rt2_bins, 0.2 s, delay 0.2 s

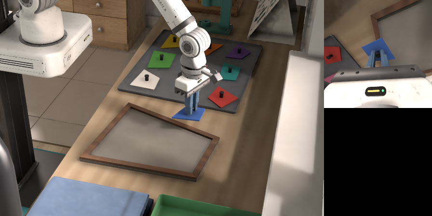R 635 -191 85, 0 1 -100, -41 -91 -1, 14. Base. Camera 898 -1497 984, -22 80 -56, 96 27 1

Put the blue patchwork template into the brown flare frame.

0 134 84 126 128 128 122 254 128 128 128
